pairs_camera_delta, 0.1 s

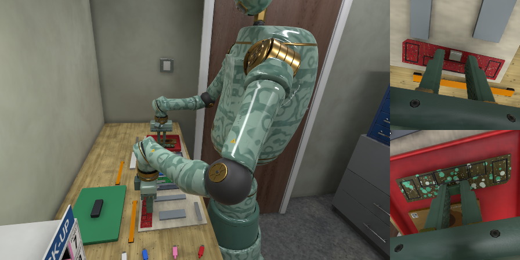R -181 67 1102, -5 91 40, -99 1 -16, 15. L -153 255 691, -6 91 40, 17 41 -90, 28. Base. Camera 549, 6 -91 -40

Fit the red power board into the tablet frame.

R: position x=+0 y=+11 z=+4 rotation rx=-0.4 ry=-0.5 rz=-0.1 grip=-6 | L: position x=+0 y=+8 z=+3 rotation rx=+0.0 ry=+0.0 rz=+0.1 | base forward=+0 left=+0 turn_left=+0.0
